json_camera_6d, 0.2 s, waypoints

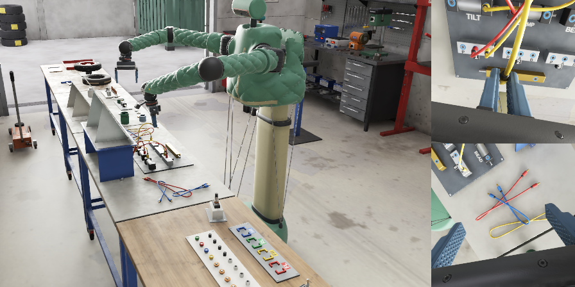R -557 -391 2686, 2 100 6, -99 3 -11, 110. L -342 -105 2406, 9 91 41, -33 -36 87, 12. Base. Camera 1866, 2 -92 -38
{"right": {"position": [-0.557, -0.391, 2.686], "rotation": [0.111, 0.062, -0.992, -0.994, 0.028, -0.109], "gripper": 0.110}, "left": {"position": [-0.342, -0.105, 2.406], "rotation": [-0.939, 0.218, -0.266, -0.331, -0.364, 0.870], "gripper": 0.012}, "base": [0.000, 0.000, 0.000]}

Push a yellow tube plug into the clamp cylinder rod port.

{"right": {"position": [-0.557, -0.391, 2.685], "rotation": [0.111, 0.062, -0.992, -0.994, 0.027, -0.109], "gripper": 0.110}, "left": {"position": [-0.392, -0.113, 2.419], "rotation": [-0.906, 0.235, -0.353, -0.418, -0.354, 0.837], "gripper": 0.000}, "base": [0.000, 0.000, -0.001]}
